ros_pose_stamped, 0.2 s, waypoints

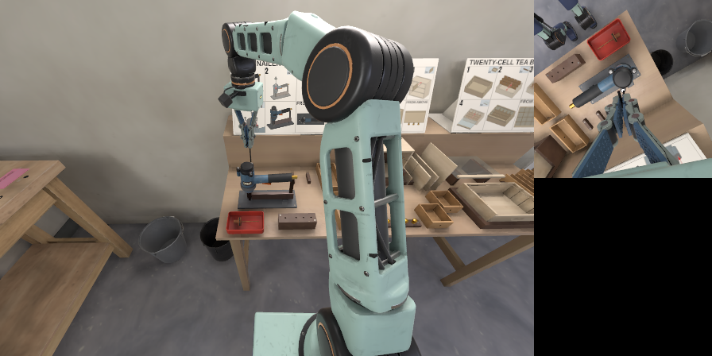R 548 207 1112, -1 -1 -100, 25 97 -1, 3. Base. Camera 2 136 1472, 72 1 -70, 2 -100 0
pose: {position: {x: 0.5484, y: 0.2074, z: 1.1119}, orientation: {x: -0.128, y: -0.992, z: 0.005, w: 0.002}}
gripper: {position: 0.0027}
base: {forward: 0.0000, left: 0.0000, turn_left: 0.000}

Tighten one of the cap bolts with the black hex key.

pose: {position: {x: 0.5485, y: 0.2044, z: 1.1109}, orientation: {x: 0.134, y: -0.991, z: 0.001, w: 0.006}}
gripper: {position: 0.0000}
base: {forward: 0.0000, left: 0.0001, turn_left: 0.000}
